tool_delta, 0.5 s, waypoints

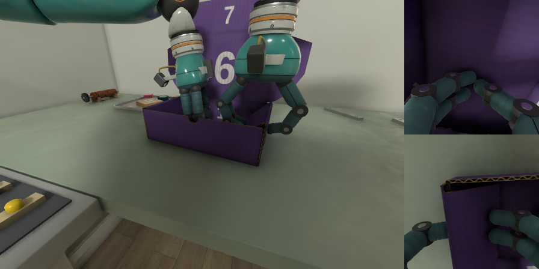R 95 112 256, 0 100 0, -90 0 43, 37, tips 0 -28 129, 12 26 130, -12 26 130. L 3 132 315, 19 98 -8, 31 2 95, 0, tips 0 11 146, 12 -3 146, -12 -8 147. Base. Head 13 25. Camera 953, 0 42 91, 100 0 0

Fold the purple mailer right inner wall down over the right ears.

R499496503500500500485t500509498i500492498m500493498 L502500507501500499508t500503502i500492504m500500500 B500500500
